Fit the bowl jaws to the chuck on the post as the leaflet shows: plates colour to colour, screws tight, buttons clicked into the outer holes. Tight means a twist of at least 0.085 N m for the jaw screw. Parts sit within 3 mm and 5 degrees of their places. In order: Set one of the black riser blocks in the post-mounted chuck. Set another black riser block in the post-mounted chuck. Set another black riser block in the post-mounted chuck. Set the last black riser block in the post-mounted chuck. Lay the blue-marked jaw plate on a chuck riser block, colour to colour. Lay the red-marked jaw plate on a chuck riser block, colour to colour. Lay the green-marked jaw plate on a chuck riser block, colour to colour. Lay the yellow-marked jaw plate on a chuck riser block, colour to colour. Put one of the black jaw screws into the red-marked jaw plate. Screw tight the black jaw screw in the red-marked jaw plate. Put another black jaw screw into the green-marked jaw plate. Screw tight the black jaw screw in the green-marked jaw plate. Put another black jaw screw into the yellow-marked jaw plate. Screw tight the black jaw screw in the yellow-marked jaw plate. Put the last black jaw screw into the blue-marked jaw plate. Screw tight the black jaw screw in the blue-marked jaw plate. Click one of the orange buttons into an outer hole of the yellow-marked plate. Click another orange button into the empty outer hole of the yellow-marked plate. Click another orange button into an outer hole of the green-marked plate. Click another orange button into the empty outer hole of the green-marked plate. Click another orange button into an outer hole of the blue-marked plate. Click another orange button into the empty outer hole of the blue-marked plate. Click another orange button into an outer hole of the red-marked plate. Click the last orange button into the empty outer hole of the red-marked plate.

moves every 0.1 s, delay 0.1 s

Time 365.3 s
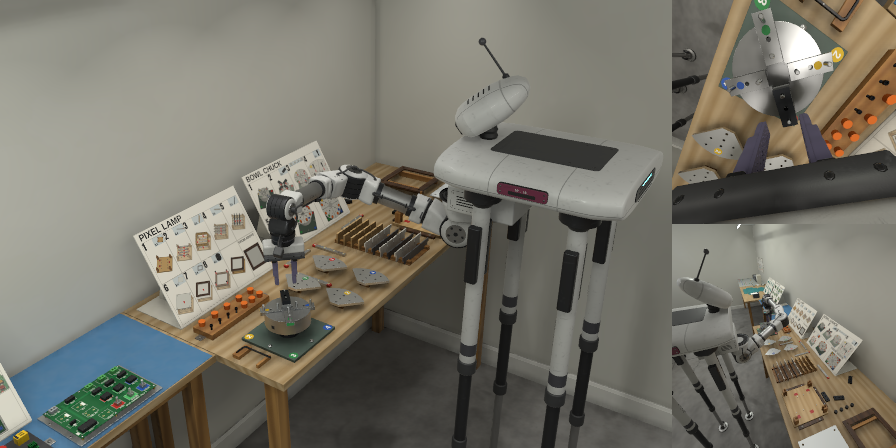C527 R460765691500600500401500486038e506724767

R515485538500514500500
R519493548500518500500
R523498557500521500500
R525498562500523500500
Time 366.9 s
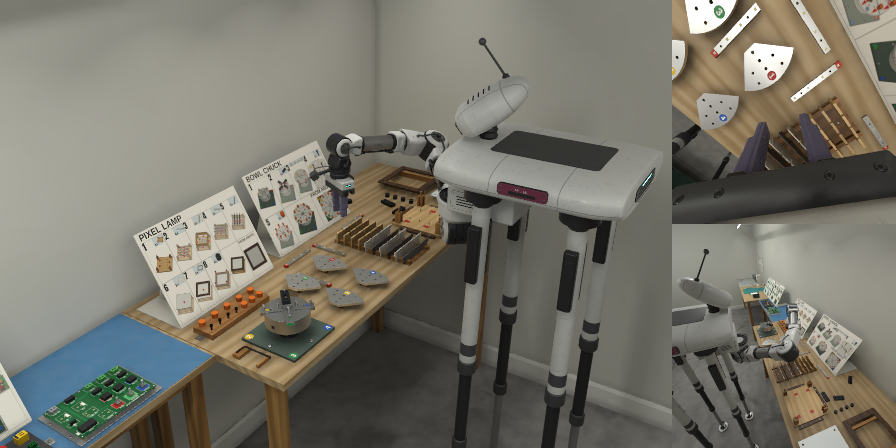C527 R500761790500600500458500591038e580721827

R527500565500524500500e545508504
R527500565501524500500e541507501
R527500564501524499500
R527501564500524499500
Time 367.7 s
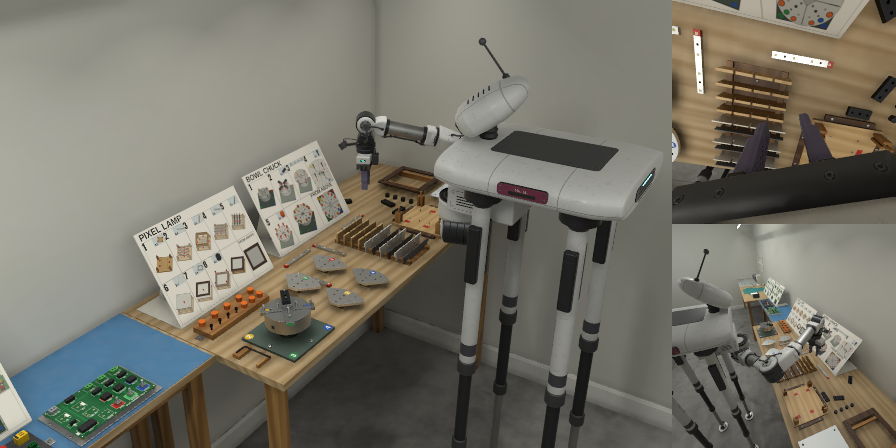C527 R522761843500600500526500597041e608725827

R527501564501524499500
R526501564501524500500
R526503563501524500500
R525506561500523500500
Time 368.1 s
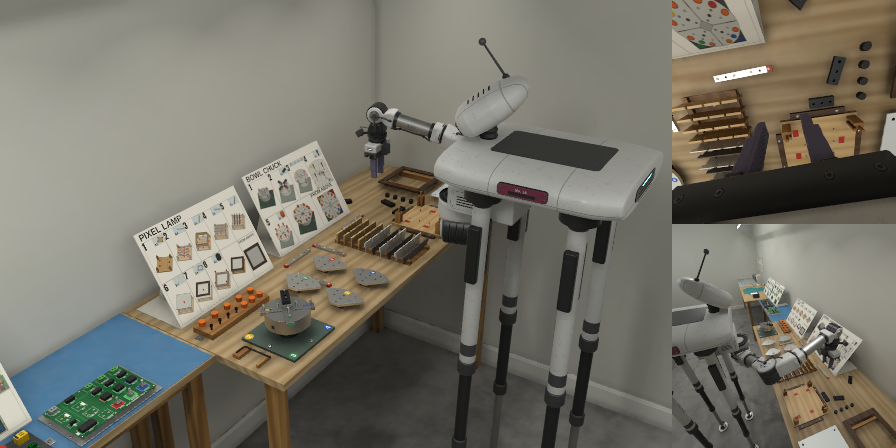C527 R532761867500600500554500584041e609725826

R521515553500520500500
R517525543501516500500
R512536532501512499500
R508544523501508499500
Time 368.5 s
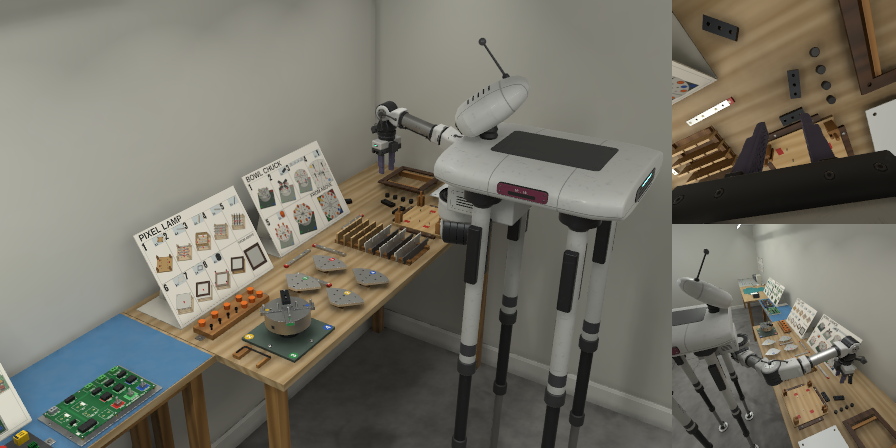C527 R542770889500600499576501565041e605730829

R503546513501504500500
R502543506501502500500
R500533501
R499523500
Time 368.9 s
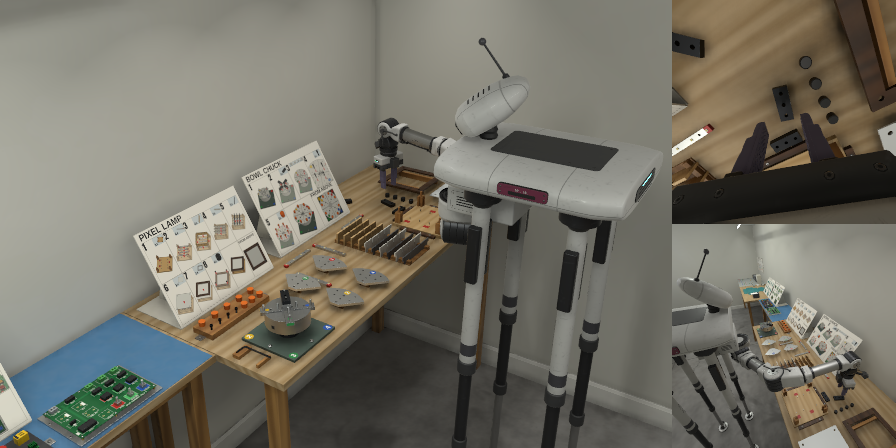C527 R543786893500600500579500562041e606737830

R499511499
R500504500
R500500500
hold
R500501500
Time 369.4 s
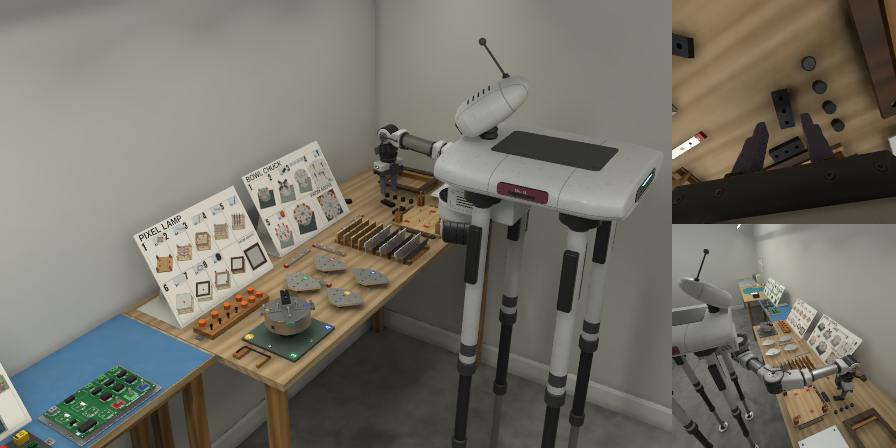C527 R543790892500600500578500562041e607740831

R500508500
R500517500
R500524500500500501500
R500525500
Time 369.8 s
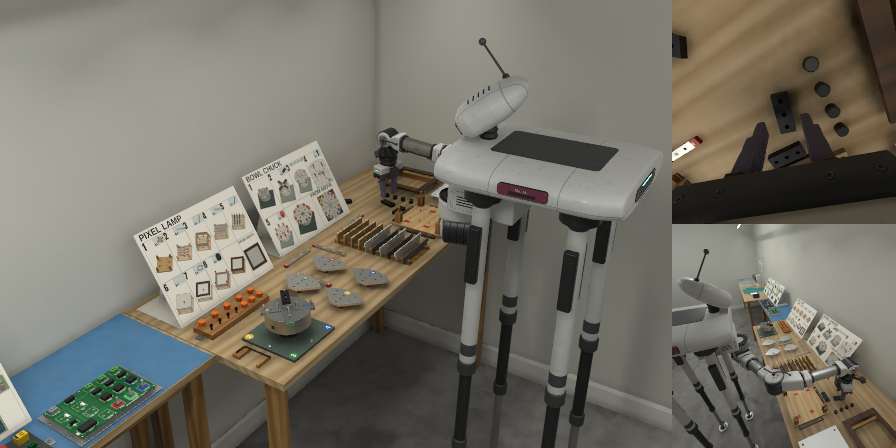C527 R542796892500600500578500562041e608743831

R500521500
R500515500
R500508500
hold
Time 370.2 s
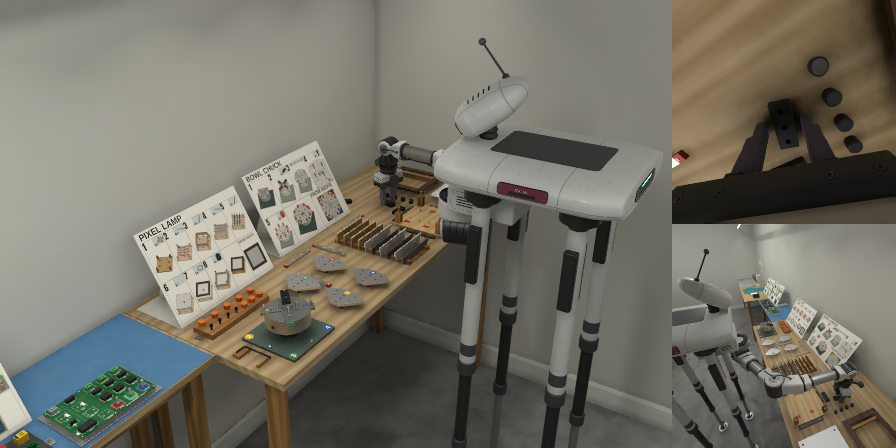C527 R542803892499600500579501562041e608746831

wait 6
R501499501500500500460
hold
R500500500
hold
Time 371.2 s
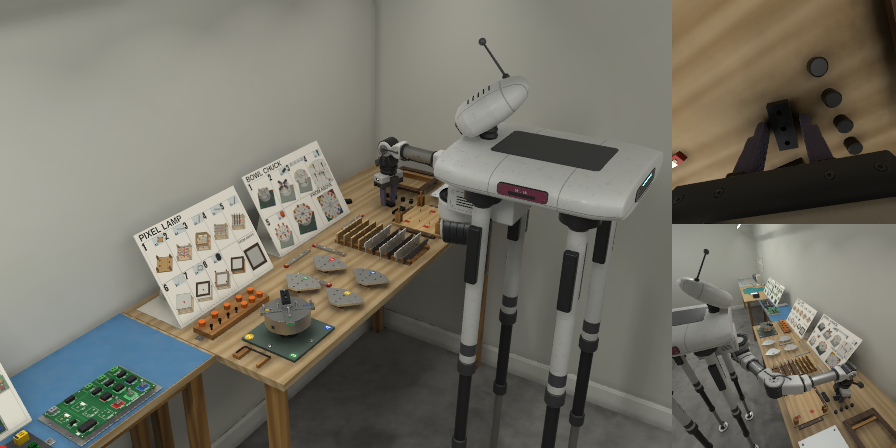C527 R543803893499600500578501562024e609746831

hold
hold
R500495500
R500485500
R500470500
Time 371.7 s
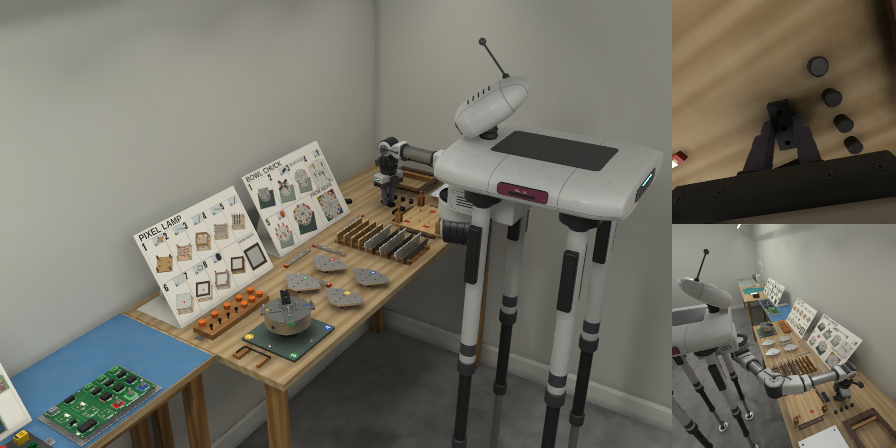C527 R543802893499600500578501562024e608745831

R500457500
R500447499
R499440496
R496441488
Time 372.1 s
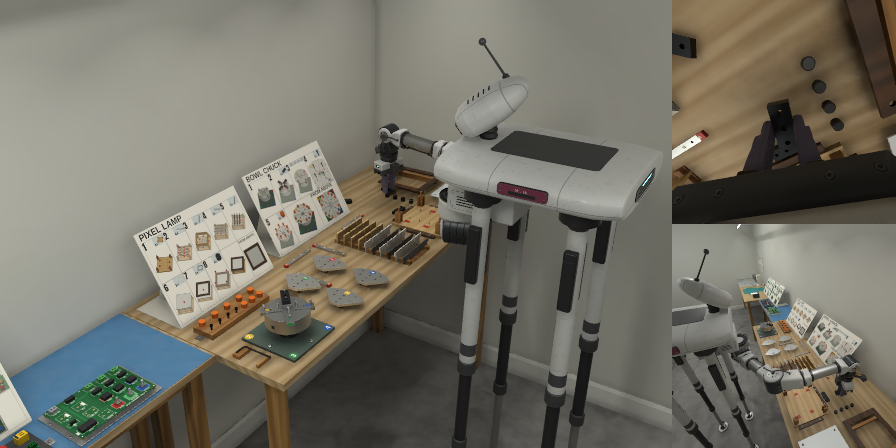C527 R543783892499600500578500562024e607735830

R492447479500501500500
R488459468500502500500
R485470457500503500500e510486493
R481481447500504500500e513490493
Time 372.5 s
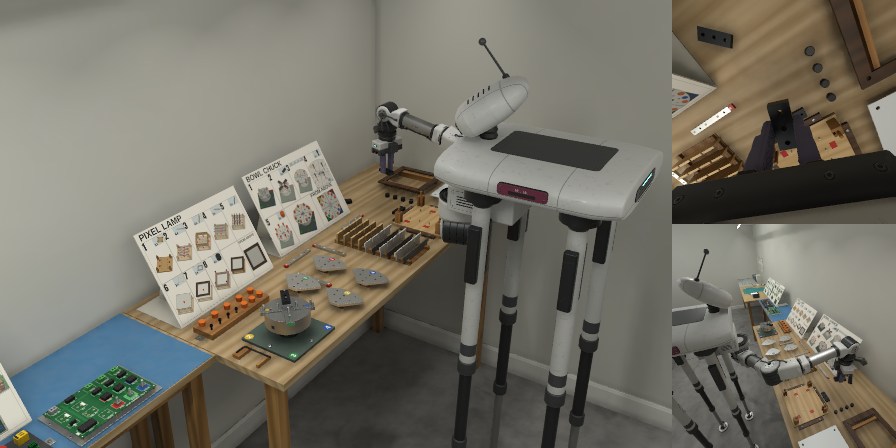C527 R539764882499600501580500561024e608726827

R478490440499504500500
R476496435499504500500
R476499433499504500500
R476500433499504501500
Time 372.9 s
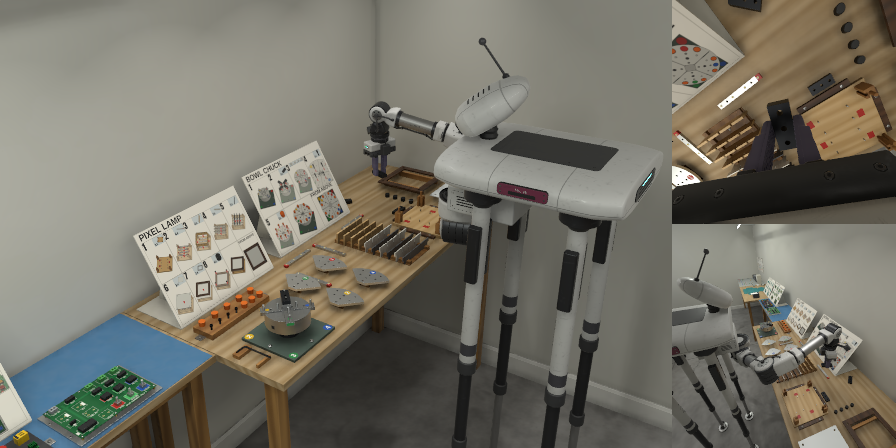C527 R530760857500600501583500556024e612722824

R476500433499504501500
R475500433499504500500
R475499433499504500500
R475500433499504500500e477499505
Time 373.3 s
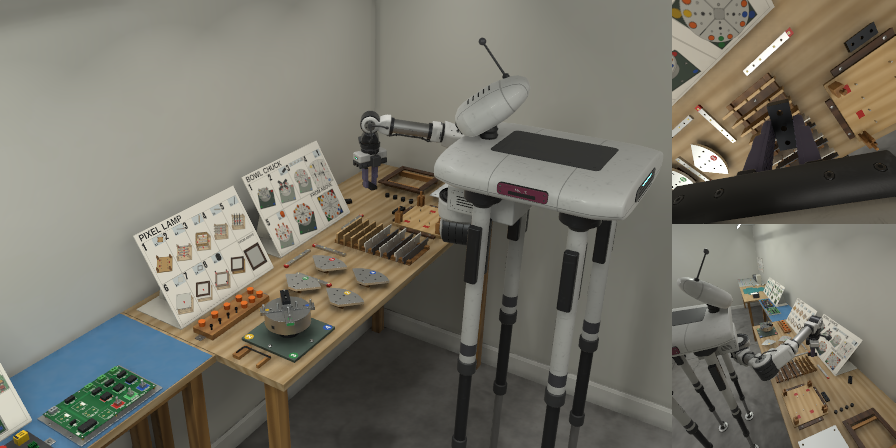C527 R521760829500600500586500551024e608716823

R475500432500504501500e472502507
R475500432500504501500e464504508
R475499433499504500500e459499505
R476500433499504500500e454497502
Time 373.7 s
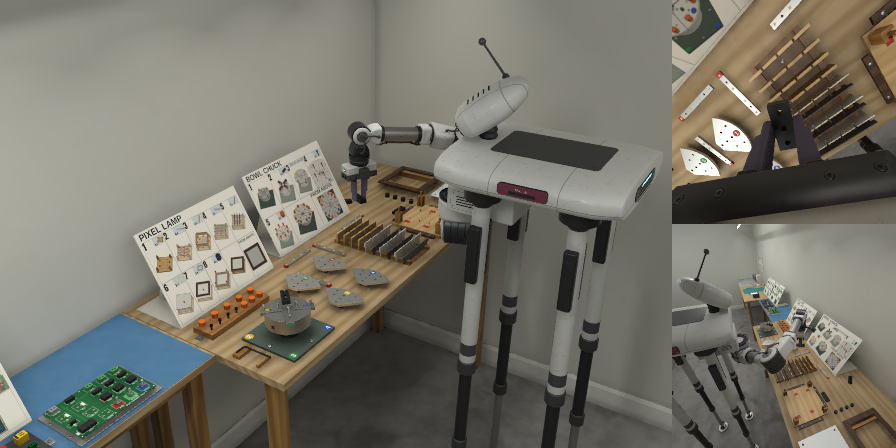C527 R511760802499600501589500546024e594717826

R475500433499504500500e448499500
R475500432499504500500e441504498
R476500432499504500500e439503493
R476500433500504501500e436503487
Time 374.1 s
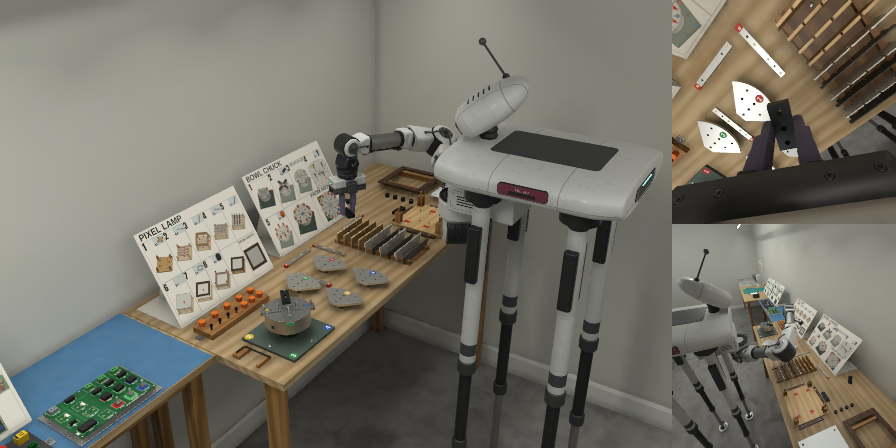C527 R501760774500600500591500541024e571717824

R476499433500504501500e436500480
R476500433499504500500e435503475
R476500433499504500500e437501468
R477500433500504500500e442496461
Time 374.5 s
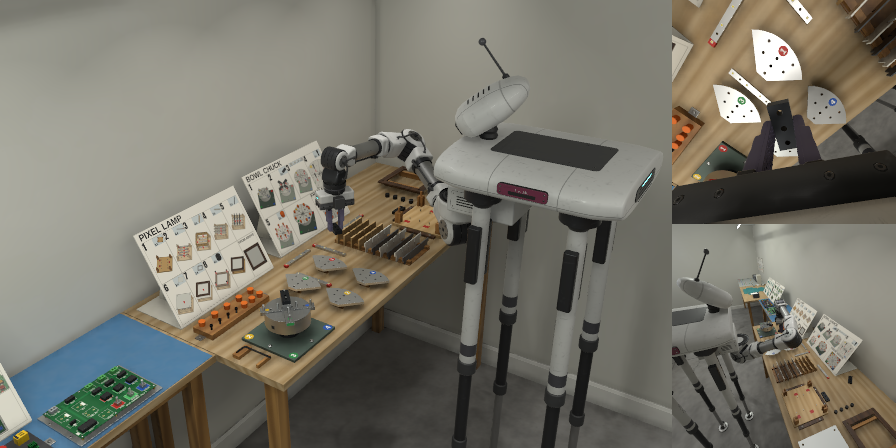C527 R492760746500600500593500536024e544717814

R477500433500504500500e443501457
R476500433500504501500e447504453
R476501434499504501500e454500449
R476500434500504501500e461494444
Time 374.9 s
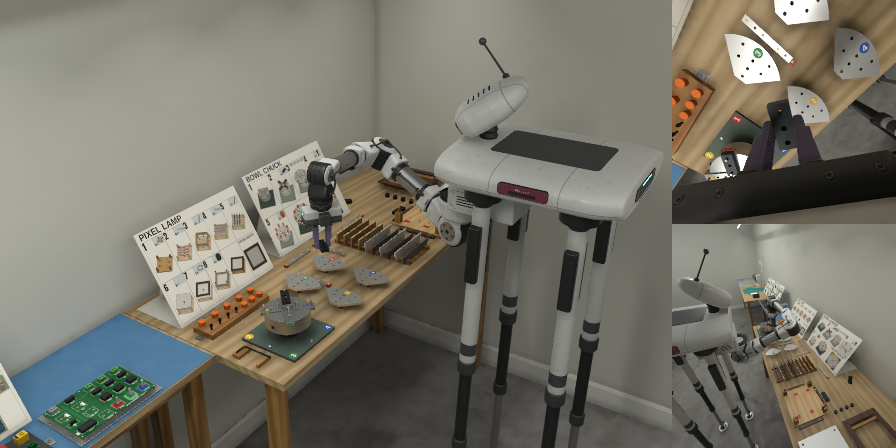C527 R482760719500600500595500530024e523717794

R476499434500505500500e466494441
R476500434500505500500e470497438
R476501435499504501500e475500437
R478500439499503501500e480502439
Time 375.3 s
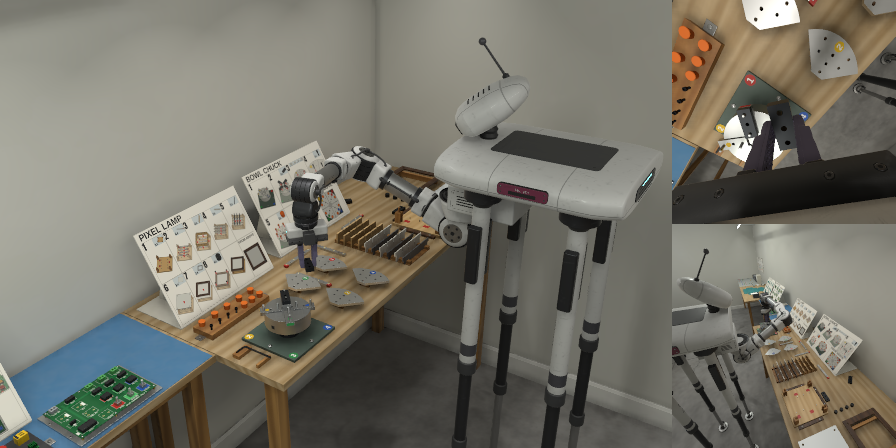C527 R473760691500600501597500524024e510716768

R480500445500503501500e486504443
R483505456500503501500
R487512468
R490518480499502501500
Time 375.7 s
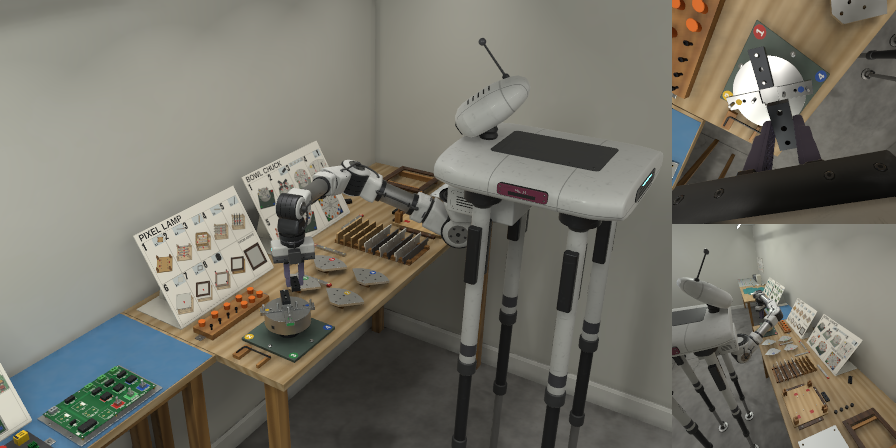C527 R466762670500600500598500520024e505718748

R494522490
R497522496
R499519499
R500513500
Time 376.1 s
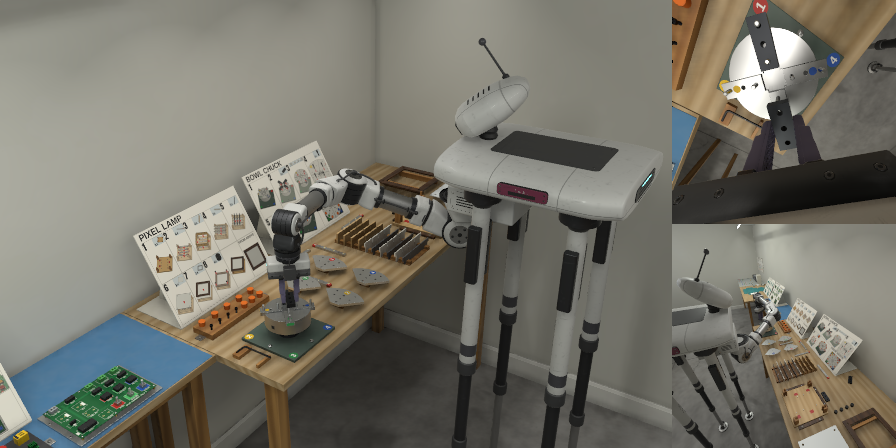C527 R464770666499600500598501518024e503722746

hold
hold
R500499501
hold
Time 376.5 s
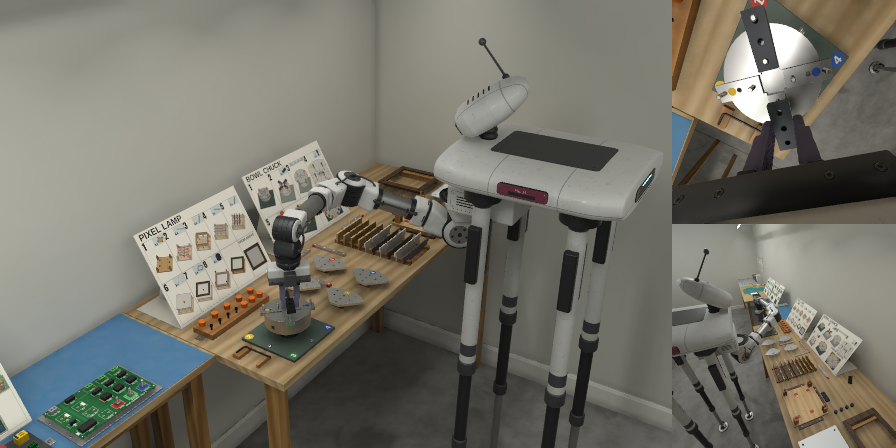C527 R464773666499600500598501519024e503723746

R499501500
R497504500
R497507500
R498507500
R499506500
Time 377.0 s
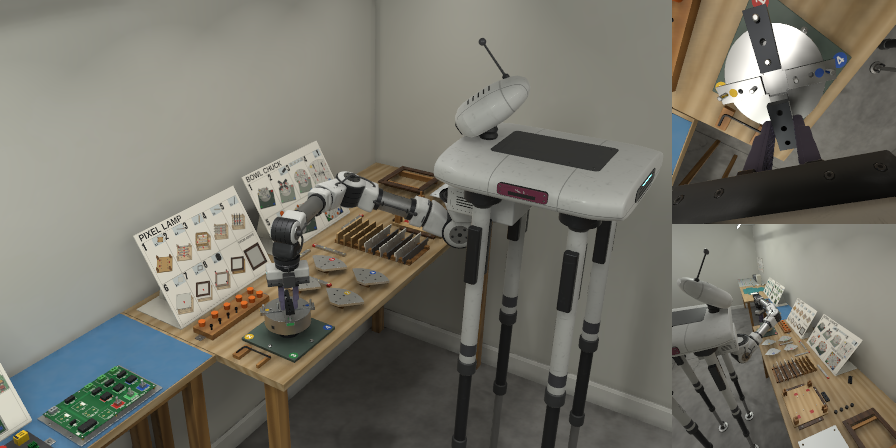C527 R463775666499600500598501519024e503724746

R500506500
R500505500
hold
hold
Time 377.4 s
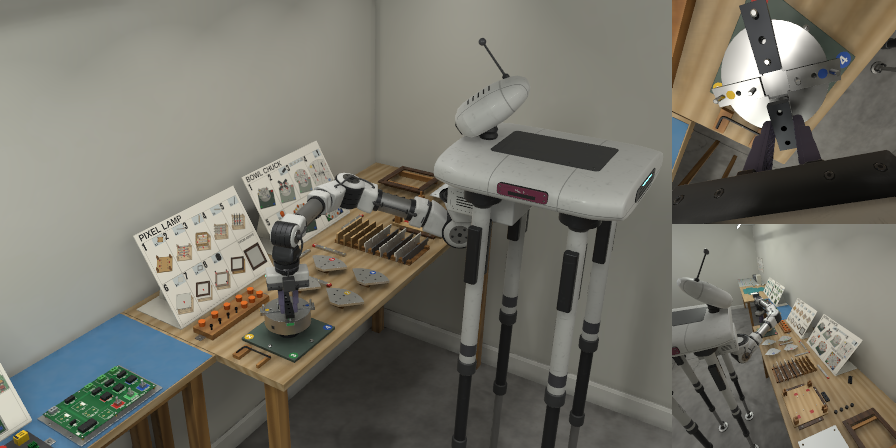C527 R463777666499600499598501519024e502725746

hold
R500503500
R500506500
R500508501
R500506500500500500514
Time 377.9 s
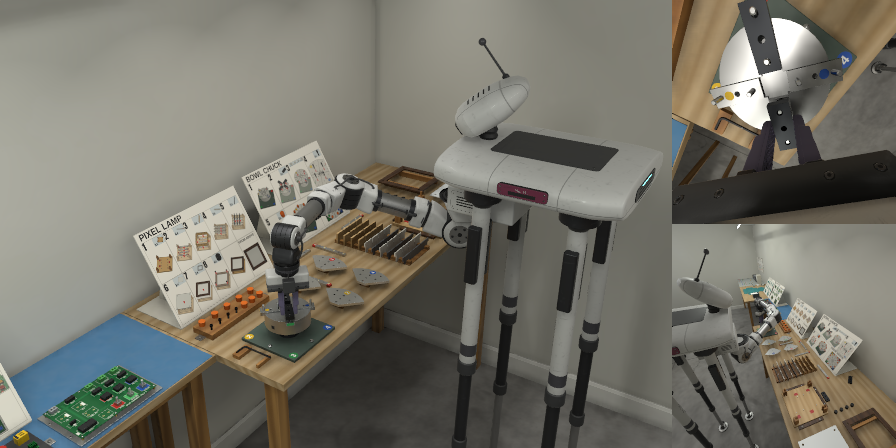C527 R463779666499600500598501519024e502726747

R500504500
hold
hold
hold
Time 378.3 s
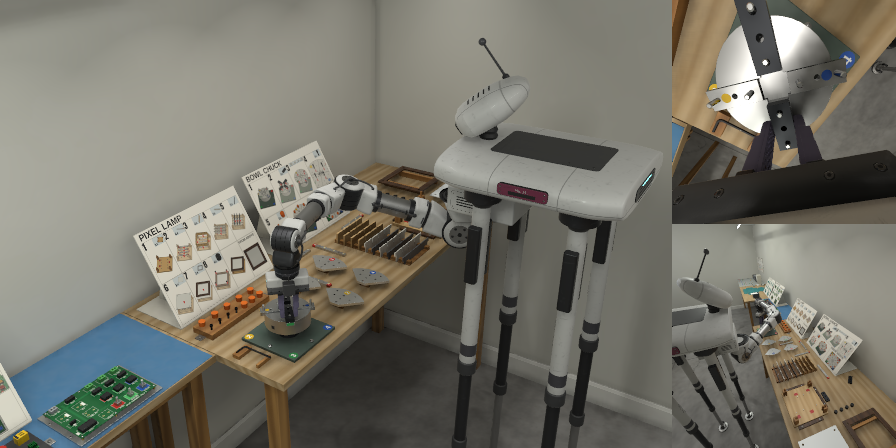C527 R463780666499600499598501518038e502726747

hold
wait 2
R500490500
R500479501
R502467503
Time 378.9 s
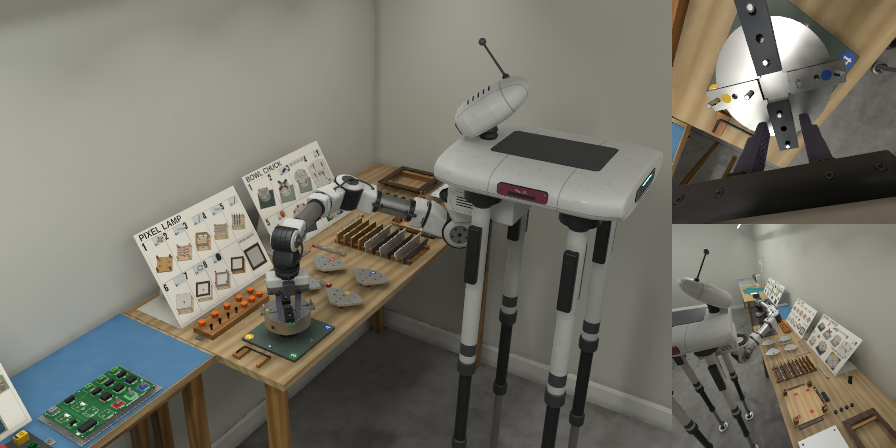C527 R463778666499600499598501519038e503724746

R503463507500499500500
R506465514500498500500
R510472523500497500503
R515483535501496499500
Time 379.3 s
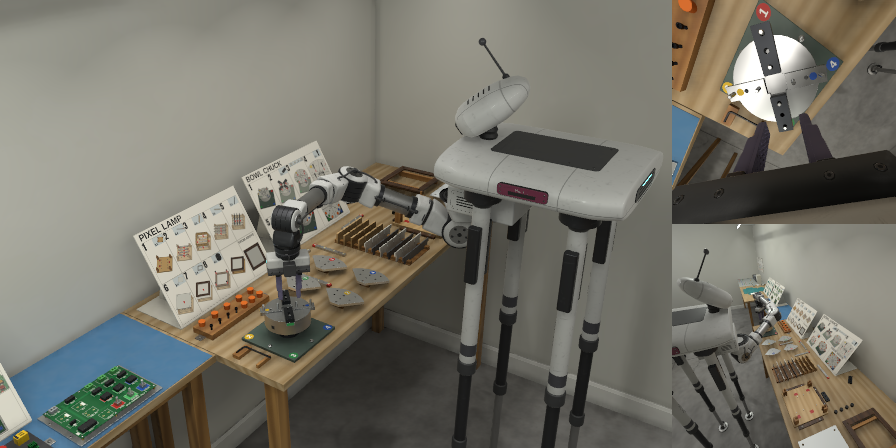C527 R464765669499600499598501520038e505719748

R518491545500495499504
R522496554500494500500e515497557
R525498560500494500500e520500562
R527499563500494499500e525502562
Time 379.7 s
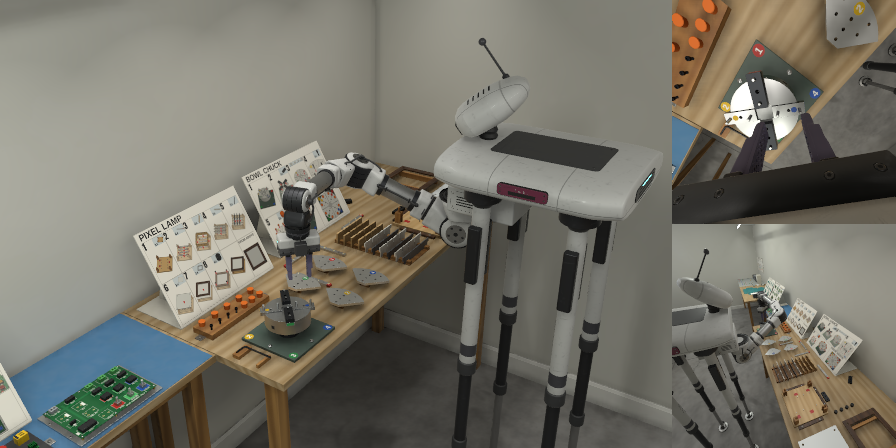C527 R473760689498600500596502528042e512715773

R527500563500494499504e529503560
R527500563500493499500e533506558
R527500563500493499500e537509555
R527500564500493499500e540513552
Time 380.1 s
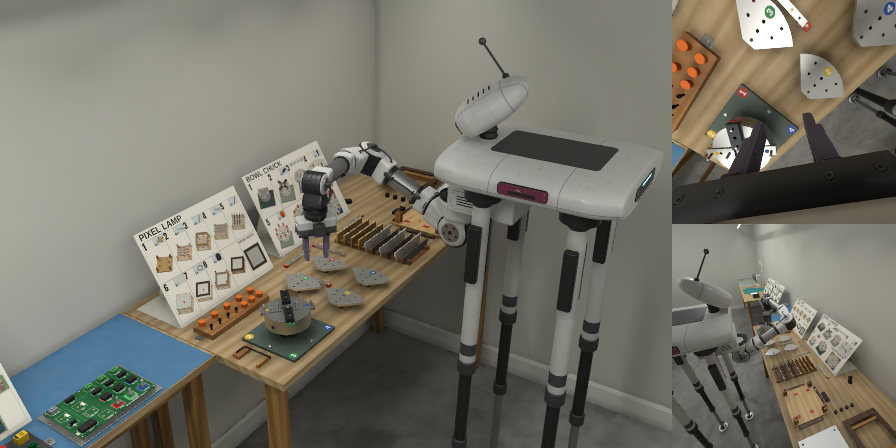C527 R484760715499600500593501536046e525718798

R527499564501493499503e543515549
R527499564501493500500e546518546
R527500563500493500500
R527500564500493499500e560509537
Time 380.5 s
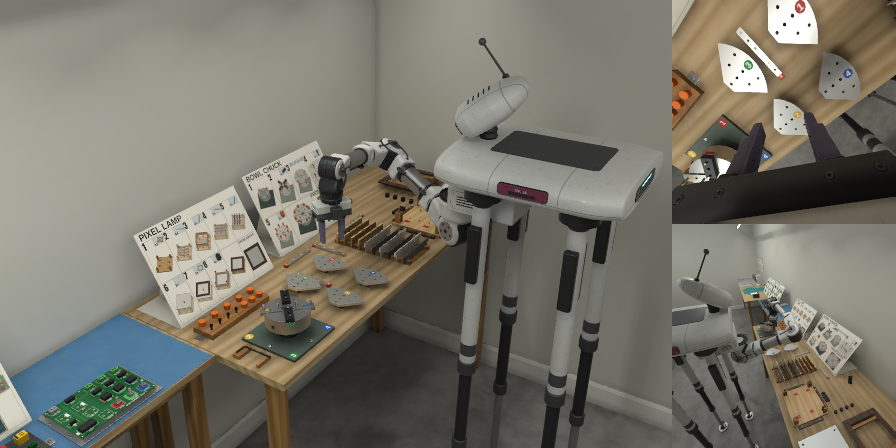C527 R493760738499600500590501544049e539722813

R527500564500493499504e566502530
R527499564501494499500e570497523
R527499564501494499500e569499517
R527500564501493500500e570497510
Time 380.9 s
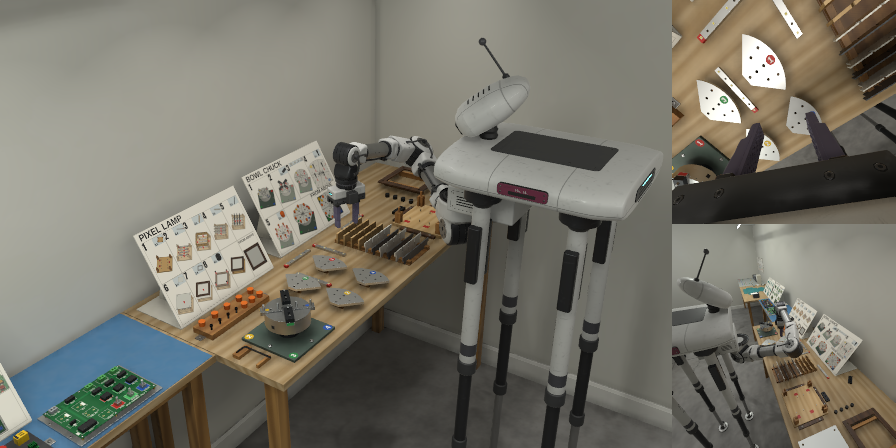C527 R506760767499600500585501553053e572725828

R527500563500493500503e567500505
R528500563500493500500e563499499
R527500563500493499500e558500496
R527500563501493500500e551499492
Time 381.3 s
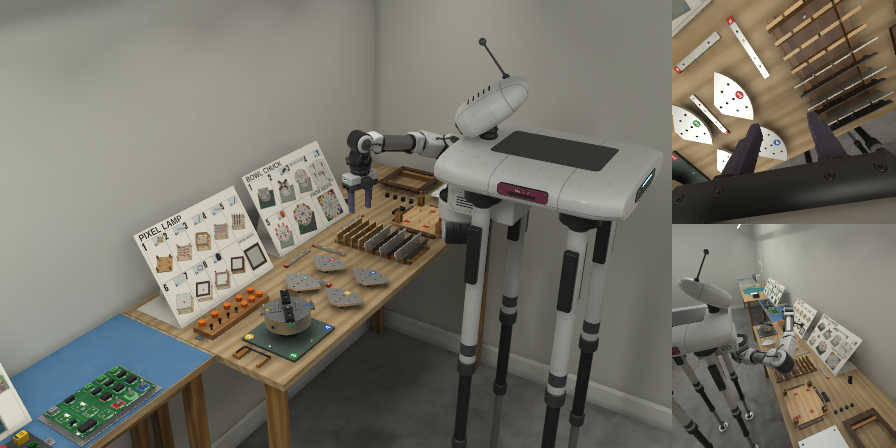C527 R517760793499600500579501562056e599725828

R527500563501494500504e545499490
R528500563501494500500e539498489
R528500563501493499500e533496488
R527500563501493499500e525502492
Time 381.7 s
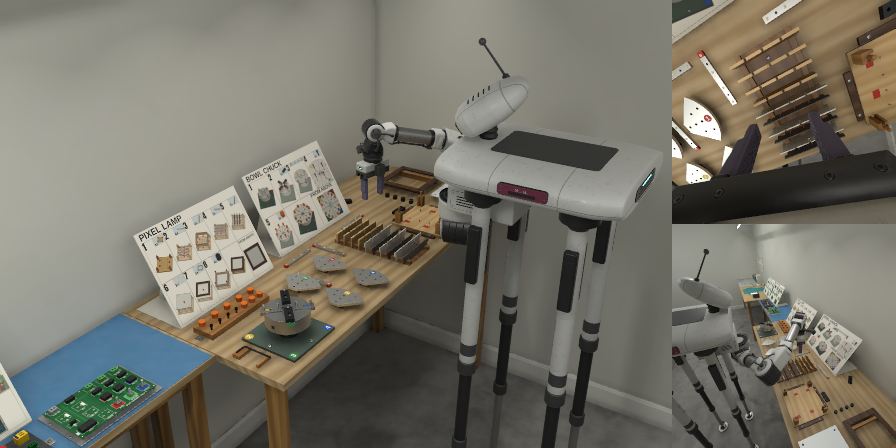C527 R526759816499600500574501568060e613725825

R527500563501493500503e519502493
R527500563500493500500e514504496
R527501562500493500500e509503497
R525504561501493500500e505496496
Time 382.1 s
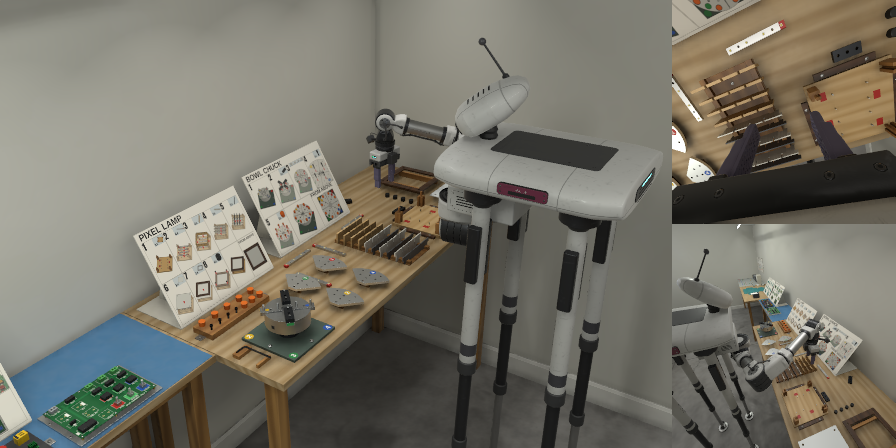C527 R539759845499600500566501575063e623726822

R524508558501494499503e501497498
R521515550501495499500
R516525541501495500500
R511537531501496500500
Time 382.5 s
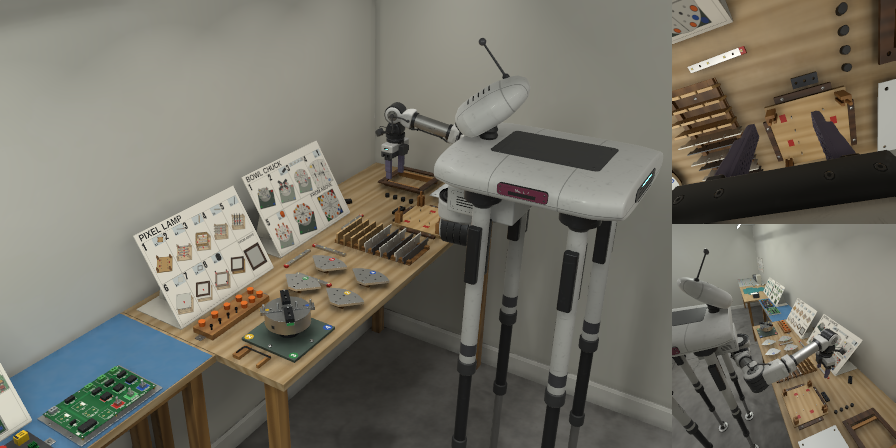C527 R549764867500600500559500580066e623728823

R508545521
R503546511
R501541505501499500500
R500531501
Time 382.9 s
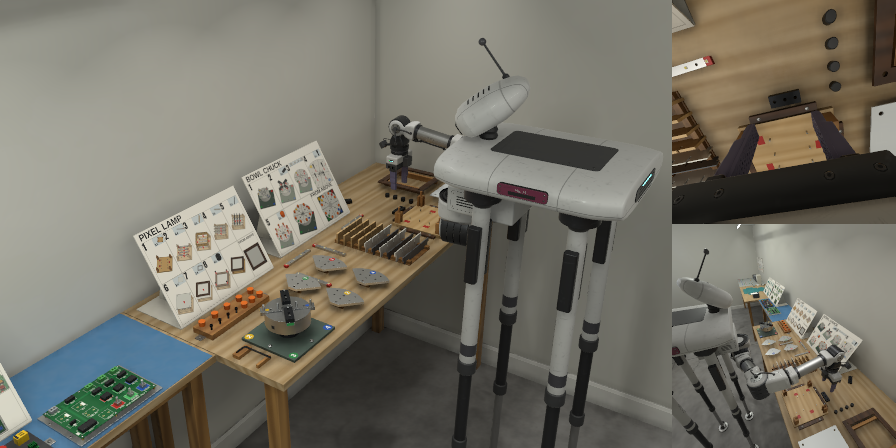C527 R552781875500600500557500582066e624737825

R500522500500500500500
R499511500
hold
hold
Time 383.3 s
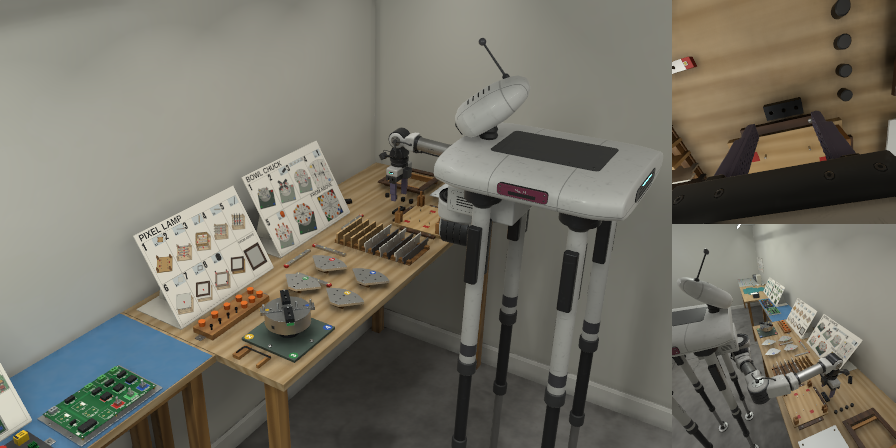C527 R551789876500600500557500582066e625740825

hold
R501510499500500500508
R502520498500500500510
R502527499
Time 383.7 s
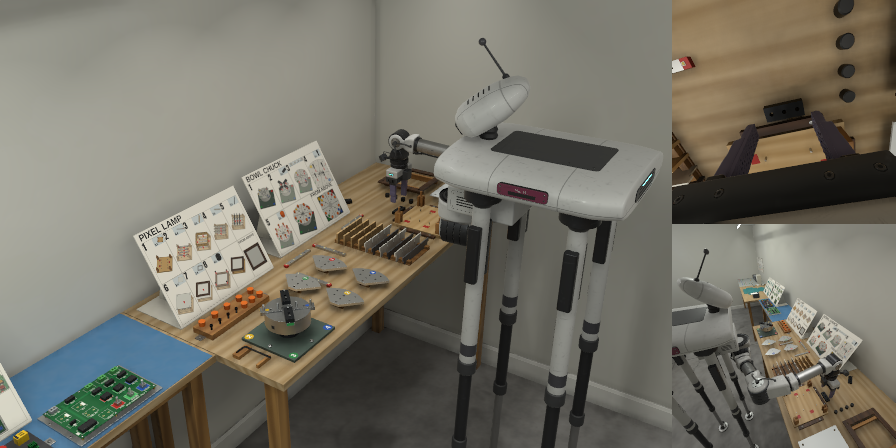C527 R552793875500600500557500582066e626742825

R500527500
R500524499
R500517499
R500509500
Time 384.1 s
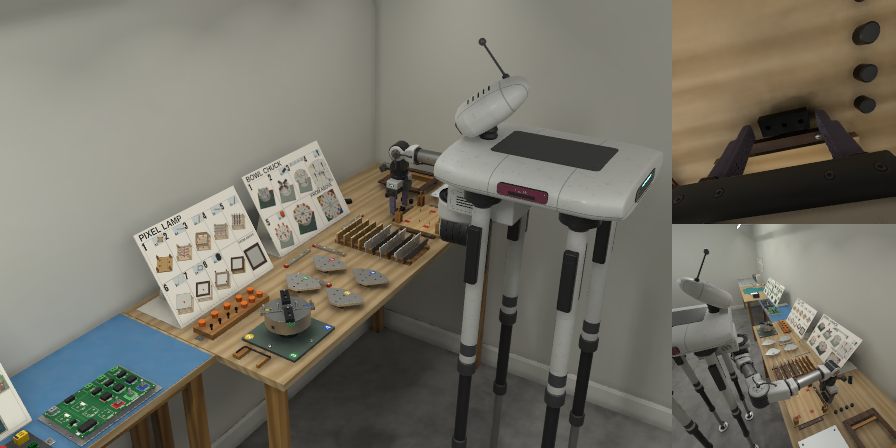C527 R552802875500600500557500582076e626747825

hold
R500500500
hold
R500500500500499500460
R500500501500500500460
R500500500500500500460
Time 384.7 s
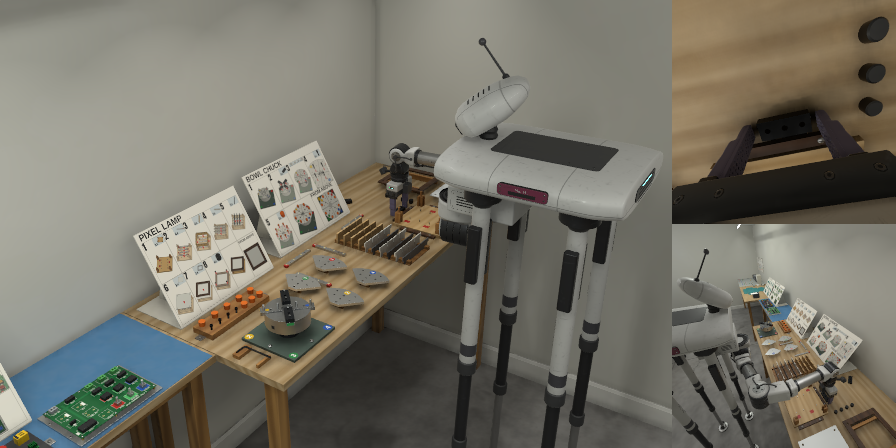C527 R552803875500600500556500583075e626747825

R500500500500500500460
R500500500500500500490
R500500500500500500490
R500498500500500500490
R500489500
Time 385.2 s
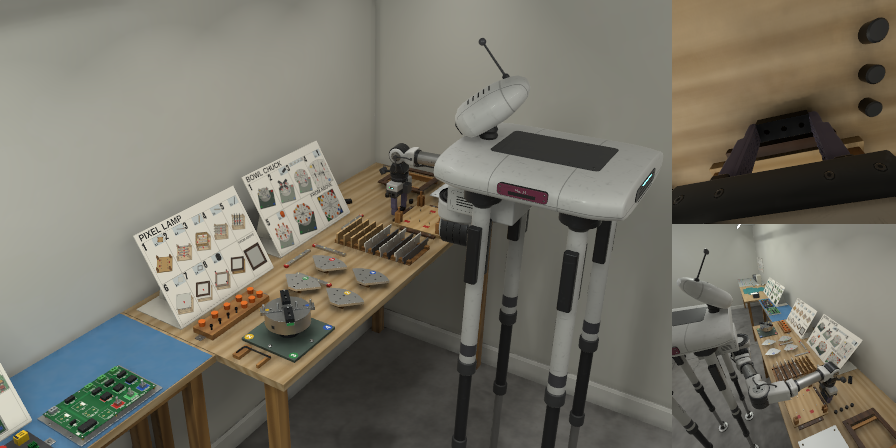C527 R552803875500600500557500582059e626747825

R500477500
R500464500
R500454500
R499443497
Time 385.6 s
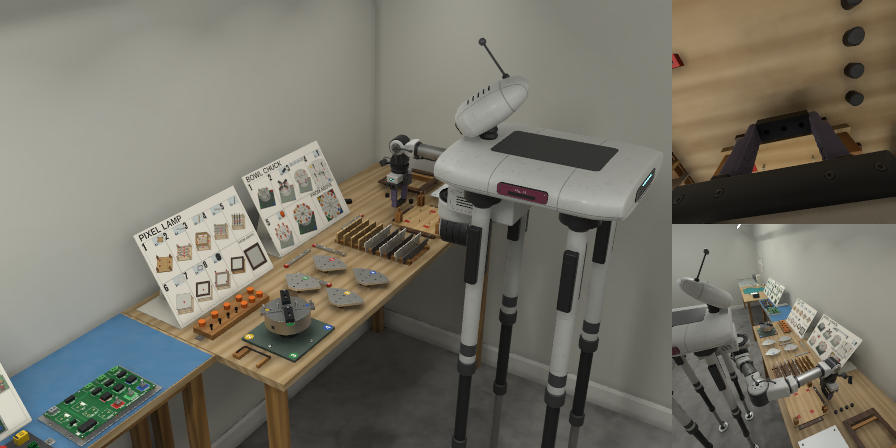C527 R552790875500600500557500582059e626740824

R496438493500501500500
R492443485500502500500
R487453476500503500500
R481465464500504500500
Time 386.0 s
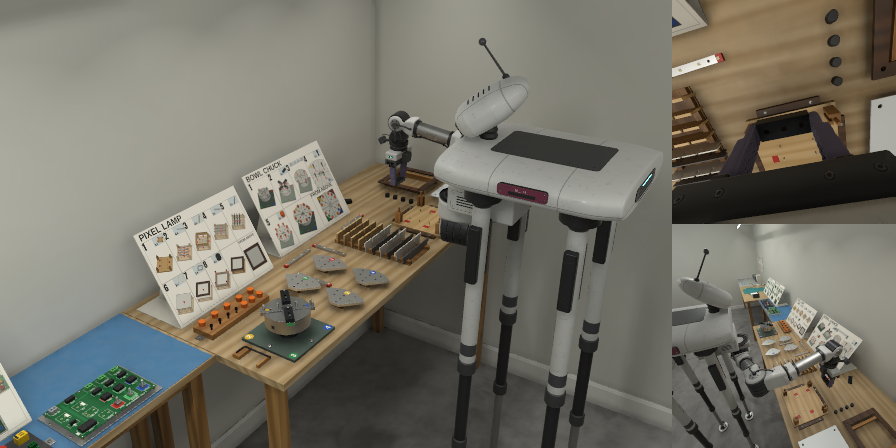C527 R549767869500600501559500581059e623728823

R476475455499505500500
R472486446499506501500
R469494441499507501500
R468498438500507500500
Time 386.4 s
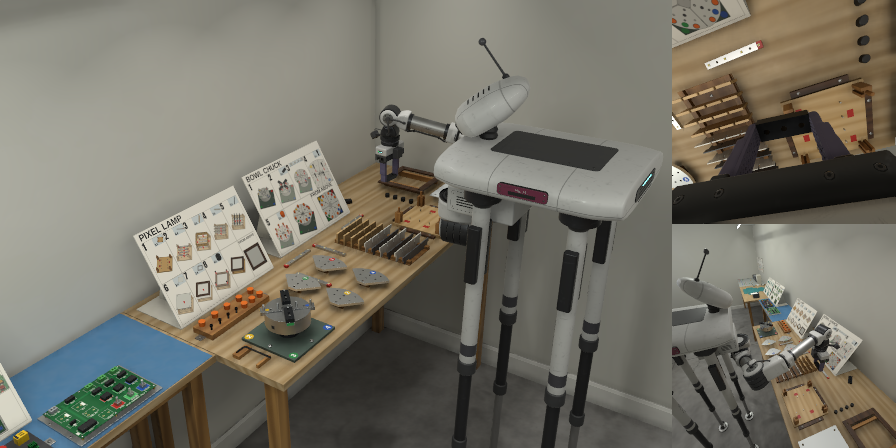C527 R538760848499600500565500576059e622722821

R467499437500507500500e484489502
R466500437500507500500e480488503
R466500437499507501500e473494507
R466500437499507501500e467498509
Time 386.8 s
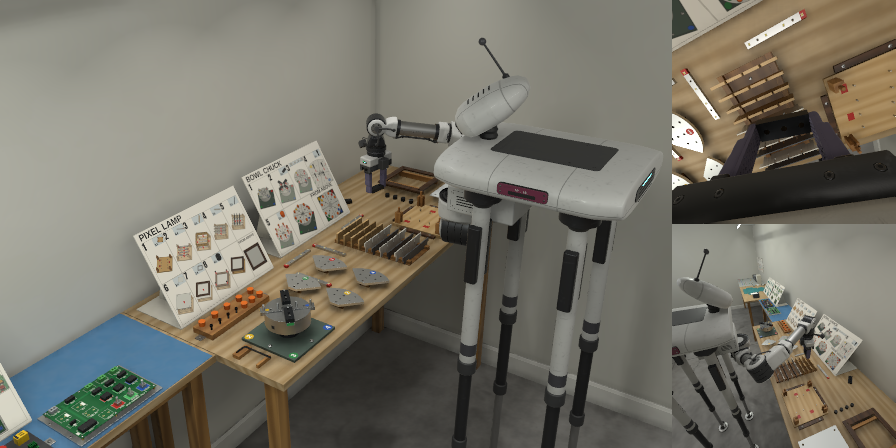C527 R525760822500600501572500569059e614717822

R466500437499507500500e462497509
R467500436499507500500e455499509
R467499436499507500500e448504510
R467500437499507500500e444502506
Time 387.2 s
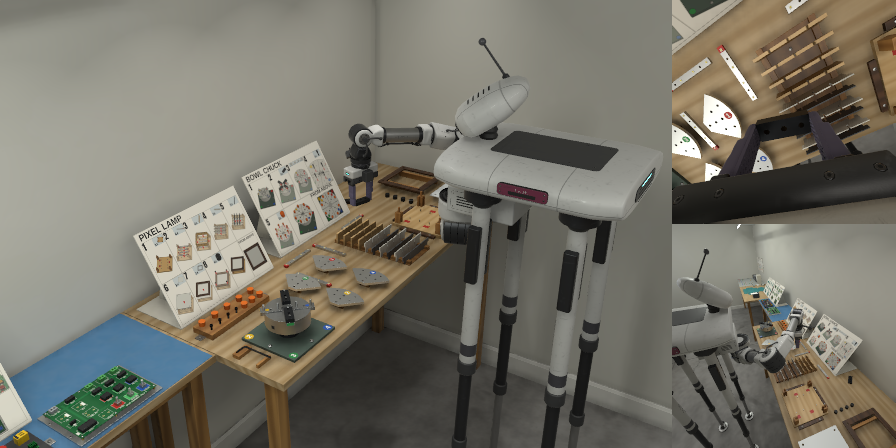C527 R512760796500600500579500561059e595717826

R467500437499507500500e439501501
R467500436500507500500e437497494
R467500437500507501500e434500489
R467499437500507501500e434500484
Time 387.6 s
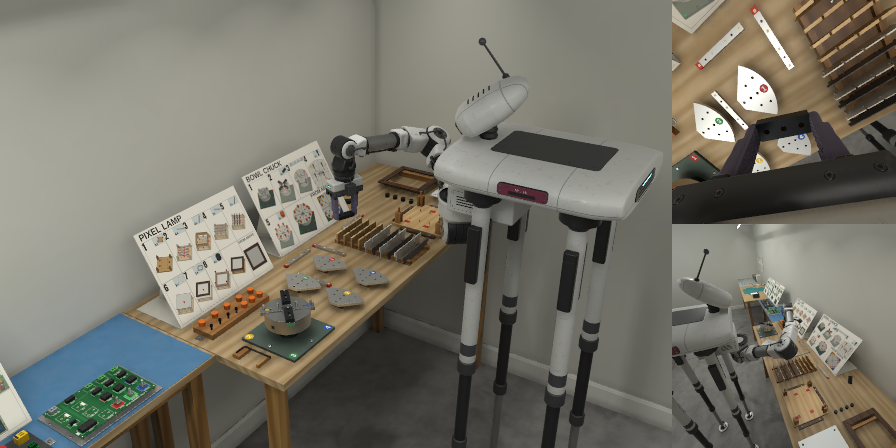C527 R498760770500600500585500553059e569716823

R467500437499507500500e433504479
R467500437499507500500e435502472
R468500437500507500500e439500466
R468500438500507500500e440504461
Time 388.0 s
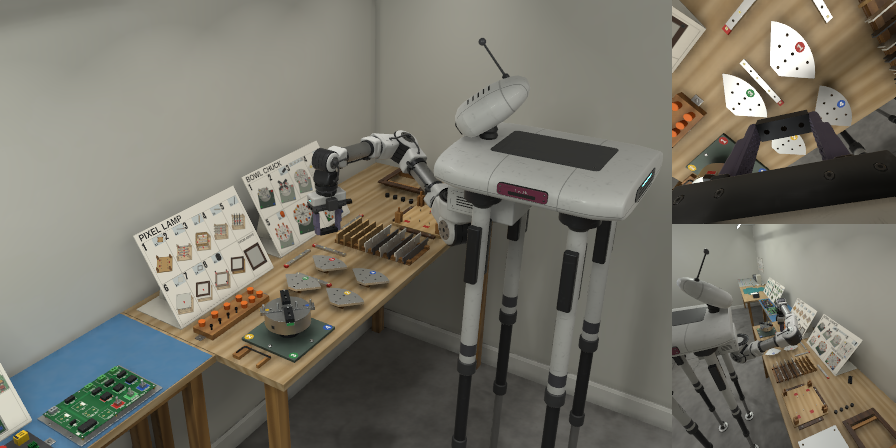C527 R487760747500600500589500546059e548717816

R468500438500507501500e445504457
R467501438500507501500e452500452
R467500437500507501500
R467500437499507500500
